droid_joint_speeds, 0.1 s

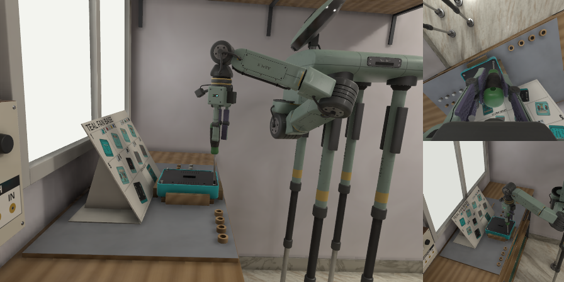R joints -101 109 65 110 64 106 10, 531 274 1000, 0 2 -100, 43 90 1, 31. Torso joints 586. Base. Camera 600 1152 1144, -5 -98 -19, -100 5 6

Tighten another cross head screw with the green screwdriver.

[0.04, -0.08, -0.06, 0.06, 0.13, 0.07, 2.06, 0.81, 0.014, 0.000, 0.000, 0.00]
